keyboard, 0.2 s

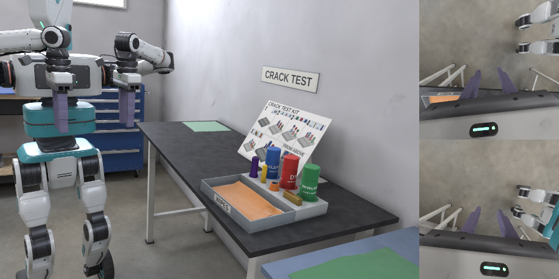R -431 261 926, 0 100 0, -58 0 81, 50. L -265 260 1047, -1 100 0, -59 -1 81, 49. Base. Camera 489, 2 28 96, 100 -8 0

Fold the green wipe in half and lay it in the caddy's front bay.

B -58 3 -5.6
